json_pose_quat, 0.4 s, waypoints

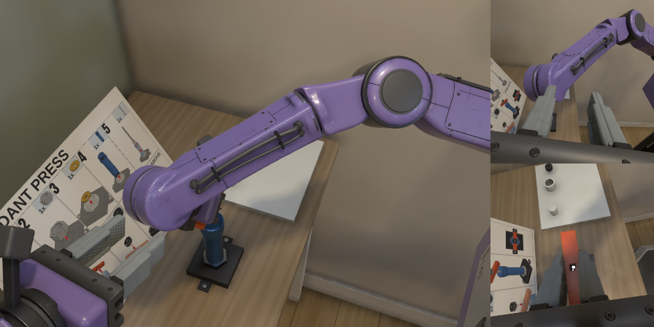R 555 -26 214, 7 -61 -79, -99 -12 0, 19. L 495 198 441, 0 -95 -31, -100 0 0, 42. Base. Camera 256 383 871, 32 -58 -74, -88 -48 -1
{"right": {"position": [0.555, -0.026, 0.214], "rotation": [0.217, 0.706, -0.629, 0.243], "gripper": 0.019}, "left": {"position": [0.495, 0.198, 0.441], "rotation": [0.416, 0.571, -0.572, 0.416], "gripper": 0.042}, "base": [0.000, 0.000, 0.000]}

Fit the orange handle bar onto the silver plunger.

{"right": {"position": [0.555, -0.026, 0.201], "gripper": 0.011}, "left": {"position": [0.495, 0.198, 0.440]}}
